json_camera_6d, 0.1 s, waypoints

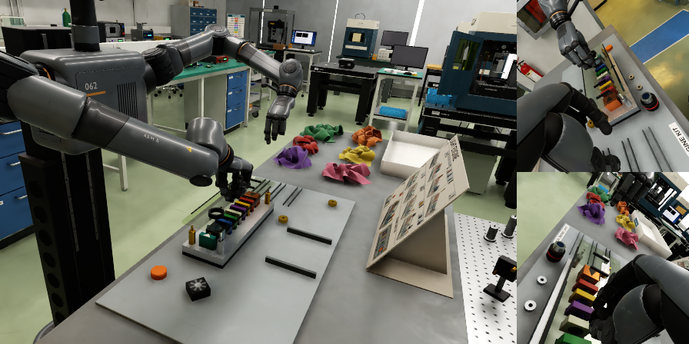R -67 55 901, -4 86 50, 59 -39 71, 10, tips 17 34 123, 25 62 125, 6 59 125, -14 43 56. L 46 -108 1145, -7 91 40, 28 -37 89, 14, tips 17 -25 124, 25 -67 124, 6 -44 75, -13 -40 66. Base. Camera 545, 7 -91 -40
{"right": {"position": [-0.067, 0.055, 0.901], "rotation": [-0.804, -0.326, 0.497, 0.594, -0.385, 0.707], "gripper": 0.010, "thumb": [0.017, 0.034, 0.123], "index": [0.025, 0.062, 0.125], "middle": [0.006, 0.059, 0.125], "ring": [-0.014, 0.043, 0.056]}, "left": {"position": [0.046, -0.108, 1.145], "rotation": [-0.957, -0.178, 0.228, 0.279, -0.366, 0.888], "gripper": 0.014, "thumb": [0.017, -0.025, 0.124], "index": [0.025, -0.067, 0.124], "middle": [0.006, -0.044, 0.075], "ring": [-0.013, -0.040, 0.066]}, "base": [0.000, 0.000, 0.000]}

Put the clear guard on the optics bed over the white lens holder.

{"right": {"position": [-0.067, 0.059, 0.903], "rotation": [-0.799, -0.327, 0.505, 0.601, -0.379, 0.704], "gripper": 0.000, "thumb": [0.019, 0.055, 0.115], "index": [0.024, 0.047, 0.119], "middle": [0.006, 0.048, 0.119], "ring": [-0.013, 0.043, 0.056]}, "left": {"position": [0.045, -0.108, 1.145], "rotation": [-0.958, -0.182, 0.223, 0.277, -0.367, 0.888], "gripper": 0.014, "thumb": [0.017, -0.025, 0.124], "index": [0.025, -0.066, 0.124], "middle": [0.006, -0.044, 0.075], "ring": [-0.013, -0.040, 0.066]}, "base": [0.000, 0.000, 0.000]}
